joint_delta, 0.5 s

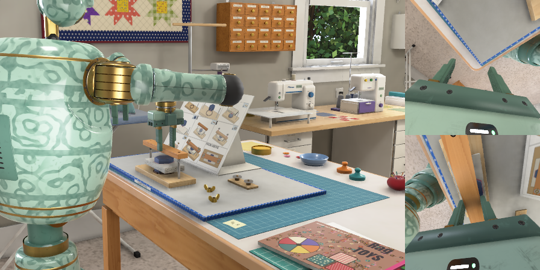R joints 90 37 -89 118 119 -109 49, 398 -128 123, 0 0 -100, 92 -40 0, 35. L joints 89 36 -77 89 -138 121 117, 527 197 165, 1 0 -100, -96 -28 -1, 76. Torso joints 355. Base. Camera -866 -1137 484, 81 55 -20, 57 -82 1

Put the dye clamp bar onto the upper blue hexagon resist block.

R477499496497469511492489 L500500500501500500500500 B500500500
